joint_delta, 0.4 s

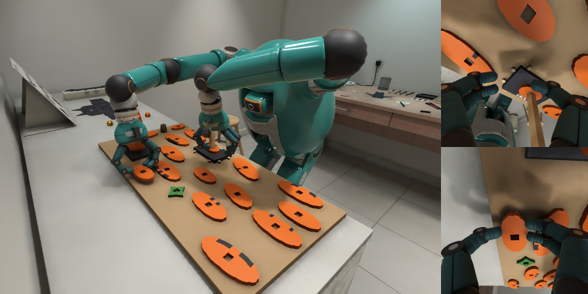R joints 113 25 -70 45 94 -83 -142, 647 20 831, -1 22 -98, -100 -8 -1, 35, tips 0 -28 130, 12 23 130, -12 26 131. L joints 126 63 -95 110 -65 74 11, 428 108 862, -21 -8 -97, 54 -84 -5, 49, tips 0 34 130, 12 -33 132, -12 -33 132. Torso joints 375. Base. Camera 853 632 1206, -57 -69 -44, -77 63 1

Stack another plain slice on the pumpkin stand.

R502500502498501497499485t500509497i500494498m500491497 L478498528473453594129499t500500500i500500500m500500500 B500500500
